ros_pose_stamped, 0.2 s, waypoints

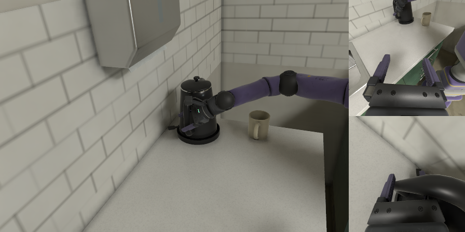R 475 -526 125, 68 -50 -54, -16 -82 56, 50. L 322 114 204, 6 -97 -22, -97 -1 -23, 68. Camera 780 282 649, -28 -82 -50, -93 36 -8
right_pose: {position: {x: 0.4751, y: -0.5260, z: 0.1250}, orientation: {x: 0.877, y: 0.038, z: 0.373, w: 0.301}}
right_gripper: {position: 0.0501}
left_pose: {position: {x: 0.3219, y: 0.1141, z: 0.2039}, orientation: {x: 0.503, y: -0.599, z: 0.502, w: 0.369}}
left_gripper: {position: 0.0680}

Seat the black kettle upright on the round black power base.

right_pose: {position: {x: 0.4743, y: -0.5258, z: 0.1222}, orientation: {x: 0.877, y: 0.050, z: 0.358, w: 0.316}}
right_gripper: {position: 0.0440}
left_pose: {position: {x: 0.3217, y: 0.1143, z: 0.2040}, orientation: {x: 0.503, y: -0.598, z: 0.503, w: 0.369}}
